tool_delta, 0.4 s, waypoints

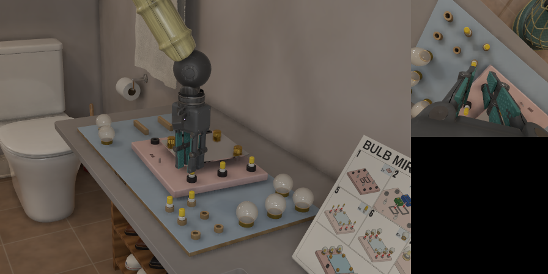R -18 532 1143, 0 100 0, -77 0 64, 26. Camera 652, 1 38 93, 100 -4 0

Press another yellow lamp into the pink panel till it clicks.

R591439531500500500500
